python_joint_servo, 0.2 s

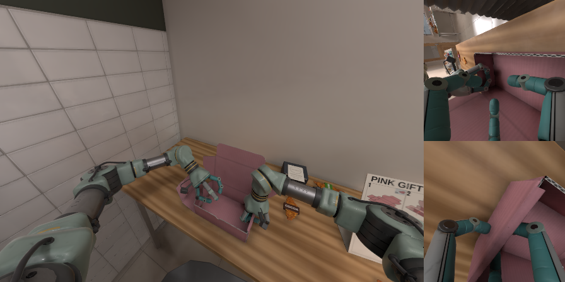R joints 75 12 -91 87 -132 100 144, 479 9 831, -5 4 -100, 16 99 3, 6, tips 0 -15 129, 6 7 127, -7 7 128. L joints 60 50 -68 89 -82 85 105, 466 161 911, -20 -77 -60, -33 63 -70, 48, tips 0 33 135, 27 -16 133, -28 -16 134. Torso joints 370. Base. Camera 107 36 1427, 79 32 -52, 38 -93 0
right.servo_j([1.315, 0.207, -1.597, 1.518, -2.302, 1.746, 2.513])
right.gripper.move(0.006)
right.move_thumb(0.000, -0.015, 0.129)
right.move_index(0.006, 0.007, 0.127)
right.move_middle(-0.007, 0.007, 0.128)
left.servo_j([1.051, 0.878, -1.194, 1.552, -1.426, 1.485, 1.835])
left.gripper.move(0.048)
left.move_thumb(0.000, 0.033, 0.135)
left.move_index(0.027, -0.016, 0.133)
left.move_middle(-0.028, -0.016, 0.134)
torso.move(0.370)
base.move(0.000, 0.000, 0.000)

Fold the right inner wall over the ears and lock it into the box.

right.servo_j([1.301, 0.209, -1.596, 1.509, -2.306, 1.732, 2.513])
right.gripper.move(0.000)
right.move_thumb(0.000, 0.001, 0.120)
right.move_index(-0.008, -0.005, 0.114)
right.move_middle(0.007, -0.004, 0.114)
left.servo_j([1.069, 0.876, -1.218, 1.683, -1.539, 1.404, 1.842])
left.move_thumb(0.000, 0.033, 0.134)
left.move_index(0.027, -0.016, 0.132)
left.move_middle(-0.027, -0.015, 0.132)
